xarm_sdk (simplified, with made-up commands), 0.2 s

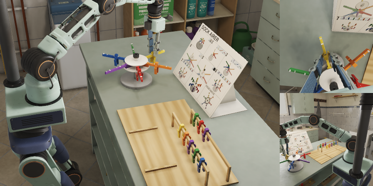R 601 331 992, -1 0 -100, 37 -93 -1, 28. Base. Camera 7 -1444 1980, 24 80 -55, 96 -28 0
arm.set_servo_cartesian([600.7, 331.3, 992.1, -179.5, 0.5, 21.5])
arm.set_gripper_position(173)
base.move(0.0, 0.0, 0.0)

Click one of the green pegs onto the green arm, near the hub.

arm.set_servo_cartesian([600.0, 329.2, 997.1, -179.4, 0.5, 21.5])
base.move(0.0, -0.2, 0.0)
